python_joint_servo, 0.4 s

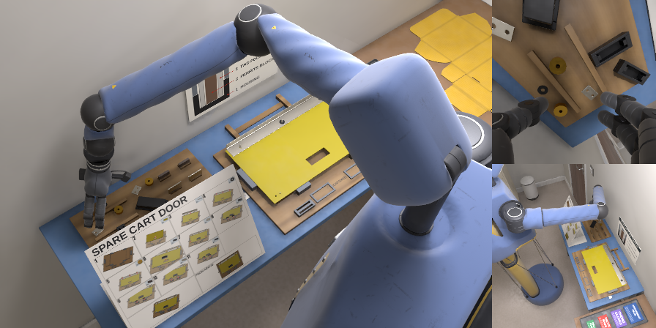R joints 79 20 -105 79 -56 -1 19, 841 27 49, 4 26 -96, -64 75 17, 75, tips 0 -50 177, 15 48 178, -15 48 178. Torso joints 911. Base. Camera 17 407 1402, 35 -46 -81, -79 -62 1
arm.servo_j([1.386, 0.356, -1.827, 1.386, -0.977, -0.017, 0.328])
arm.gripper.move(0.075)
arm.move_thumb(0.000, -0.050, 0.177)
arm.move_index(0.015, 0.048, 0.178)
arm.move_middle(-0.015, 0.048, 0.178)
torso.move(0.911)
base.move(0.000, 0.000, 0.000)

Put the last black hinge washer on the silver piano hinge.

arm.servo_j([1.385, 0.356, -1.828, 1.385, -0.975, -0.018, 0.327])
